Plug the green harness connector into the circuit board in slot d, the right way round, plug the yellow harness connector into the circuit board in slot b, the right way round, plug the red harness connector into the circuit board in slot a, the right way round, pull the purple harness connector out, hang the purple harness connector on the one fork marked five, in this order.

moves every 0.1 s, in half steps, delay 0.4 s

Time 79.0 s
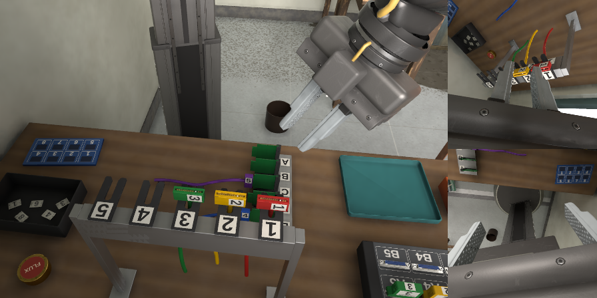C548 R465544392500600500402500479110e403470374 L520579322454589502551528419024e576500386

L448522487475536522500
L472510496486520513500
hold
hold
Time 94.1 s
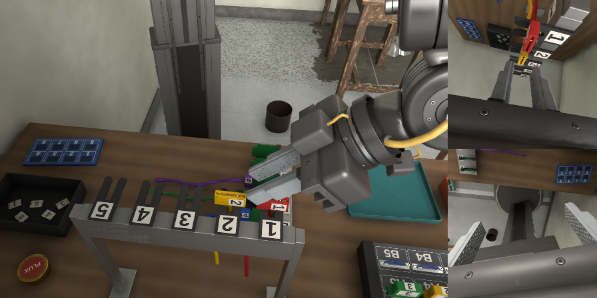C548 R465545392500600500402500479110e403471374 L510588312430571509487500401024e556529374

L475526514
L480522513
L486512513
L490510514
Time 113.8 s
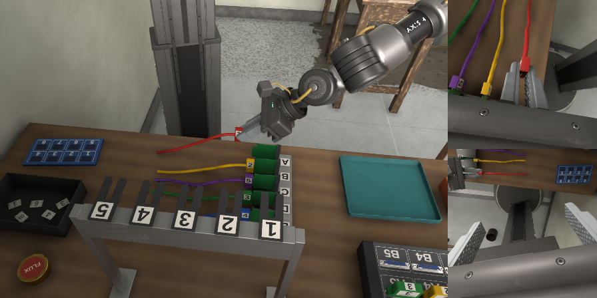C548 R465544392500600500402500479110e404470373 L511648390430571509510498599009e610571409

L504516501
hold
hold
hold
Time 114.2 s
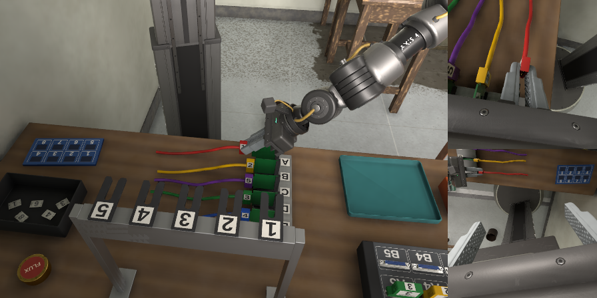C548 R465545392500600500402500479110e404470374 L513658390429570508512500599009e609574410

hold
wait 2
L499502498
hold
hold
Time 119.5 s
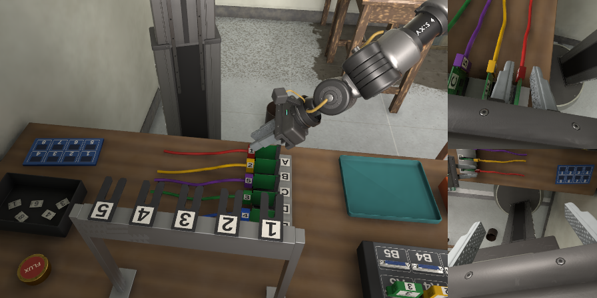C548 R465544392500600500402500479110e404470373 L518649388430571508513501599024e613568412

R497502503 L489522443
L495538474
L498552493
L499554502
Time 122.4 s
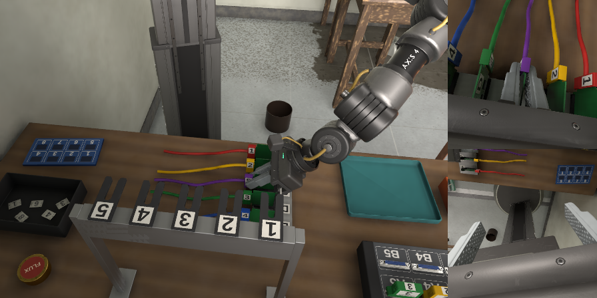C548 R466544392500600500402500479110e404470373 L515660367430571509512500599009e599573400

hold
hold
hold
hold
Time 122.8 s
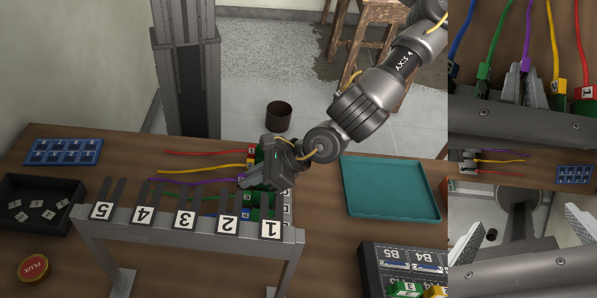C548 R465545392500600500402500479110e404470373 L511660367430571509513500599009e597574399

L498498501
L498486501502498499500
L498468501
L499440502504496499500
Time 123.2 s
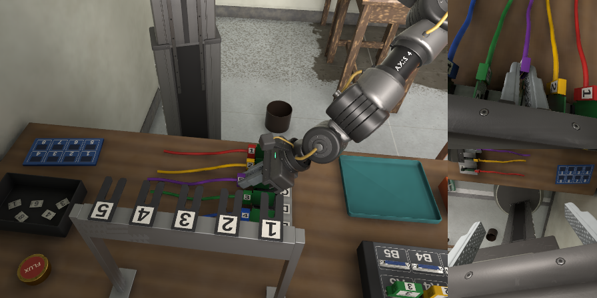C548 R465544392500600500402500479110e404470373 L511660367430571509513500599009e597574399

L499418502509492498500
L494406500515486498500e517446490
L487408501523478498500e512450489
L480420496537464496500
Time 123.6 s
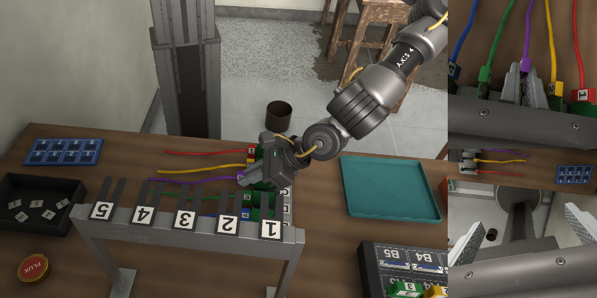C548 R465545392500600500402500479110e404470373 L510657367430571509512499599009e598572399

L475430493548452493500
L471438492554446493500
L469438491556442493500
L469440493558440494500
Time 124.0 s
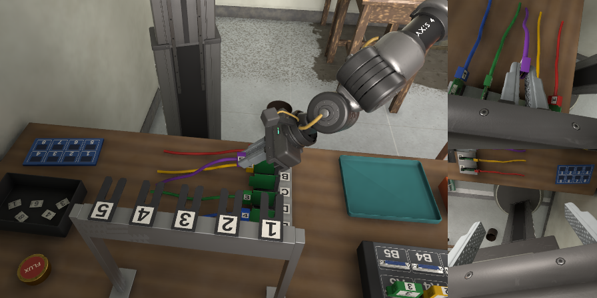C548 R465545392500600500402500479110e404471374 L510639367430571509502489599009e603562398

L467440492560440493500
L469442493560440493500
L467442491559440492500
L466444488559440492500
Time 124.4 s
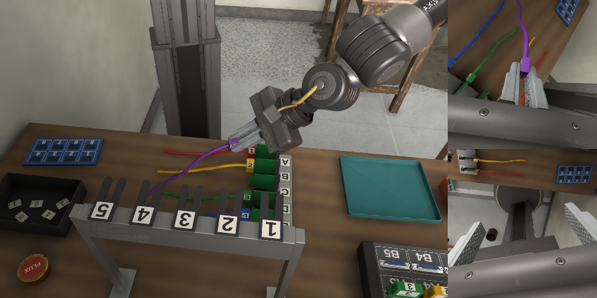C548 R465544392500600500402500479110e404470374 L505627365430571509471460587009e602558396

L462448487559442492500
L456456481559440492500
L450464473559440492500
L444472469559440492500
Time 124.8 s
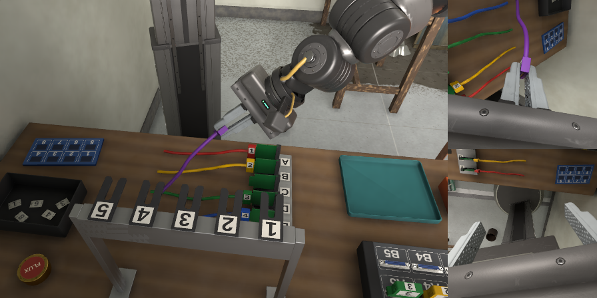C548 R465544392500600500402500479110e404470374 L499615363430571509439434544009e598555392

L441474466559440492500
L439474466556440493500
L439474466559438492500
L440476468559438492500e429488471
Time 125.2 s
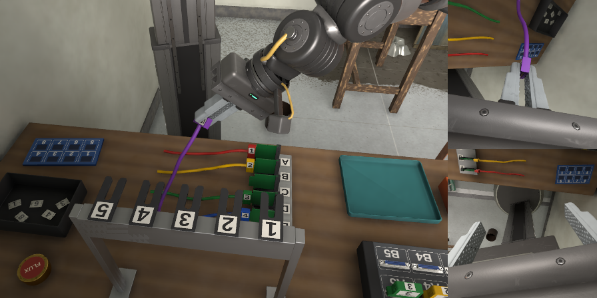C548 R465544392500600500402500479110e404470374 L491605359430571509428432487009e590553387

L441474466557440491500
L445478465552446492500
L448480462547450495500
L461486447532464497500
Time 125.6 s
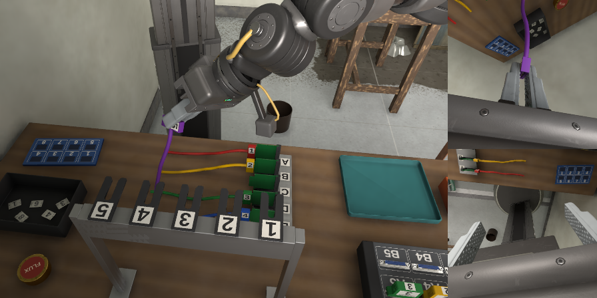C548 R465545392500600500402500479110e404470374 L479599352430571509442452434009e577553380

L475492436518480497500
L486496440507492498500
L493500458
L498500479
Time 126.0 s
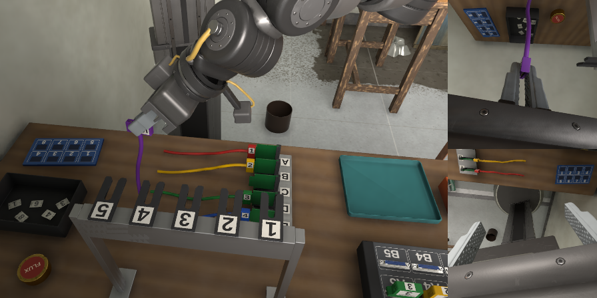C548 R465545392500600500402500479110e404470373 L466593343430571509478492403009e563550376

hold
hold
L500502506500498500500
hold
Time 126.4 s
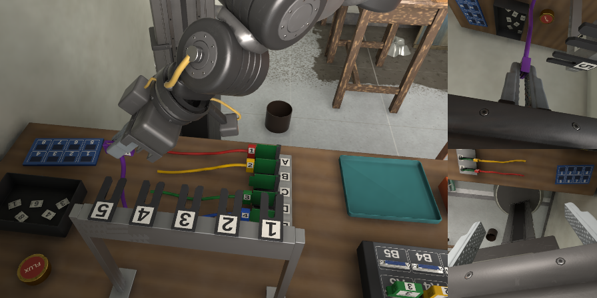C548 R465545392500600500402500479110e404470373 L463592332431571509487501401009e551544373

hold
hold
hold
L500502506
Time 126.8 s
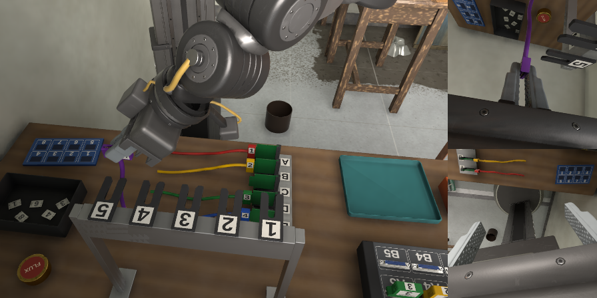C548 R465544392500600500402500479110e404470373 L463592330431571508488500401009e550543373

L502502509
hold
hold
hold
L499504498
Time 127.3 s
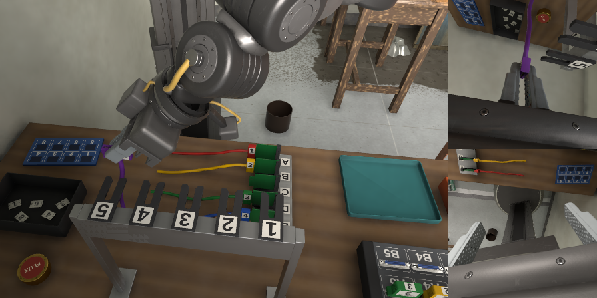C548 R465545392500600500402500479110e404470373 L463592330431571508488500401009e550544373

L498508487
L496512478501500502500
L496514472
L496510472500500500500
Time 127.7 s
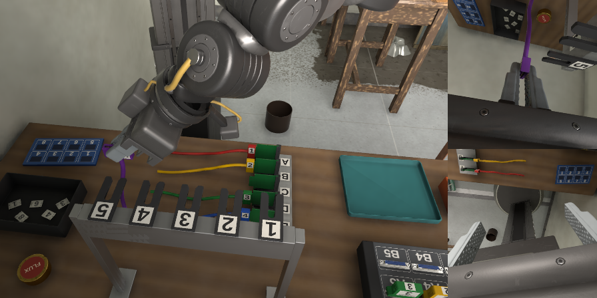C548 R465545392500600500402500479110e404470373 L463592330431571508488500401009e551544373

L497504476
L497502480
L499502483e432480503
L499502489e448484506
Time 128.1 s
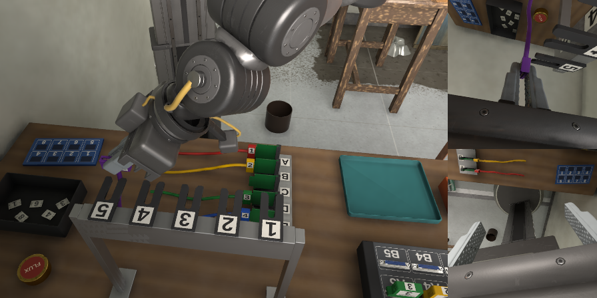C548 R465544392500600500402500479110e404470373 L462594326430571509488501401009e545542373

L499504498e468492503
L501506504e485498502
L502508509e489504501
Le494504500
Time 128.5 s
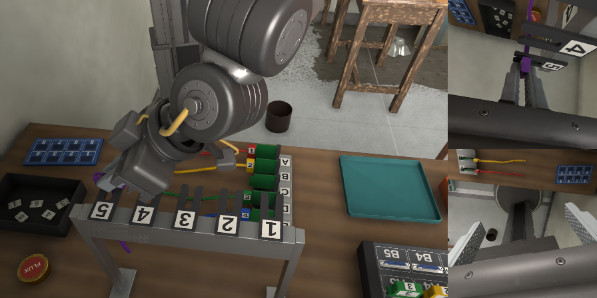C548 R465545392500600500402500479110e404470374 L462595319430571509488501401009e534538373

hold
hold
hold
hold
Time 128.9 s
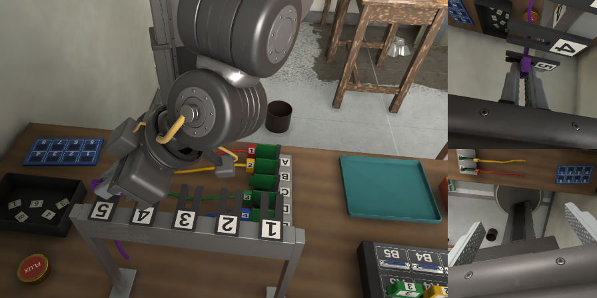C548 R465545392500600500402500479110e404470373 L461595317430571509488500401009e532537373

hold
L501504513
hold
hold
L502500509500500500500
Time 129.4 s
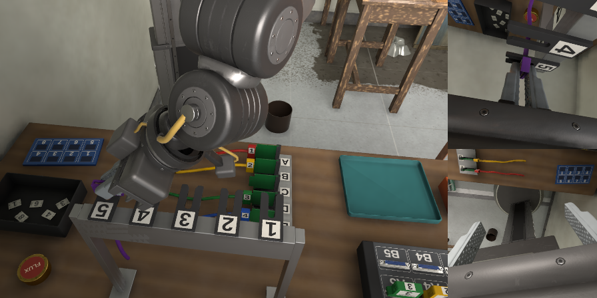C548 R465544392500600500402500479110e404470374 L461596317430571509488500401009e533537373

hold
hold
hold
L501502511500500500515
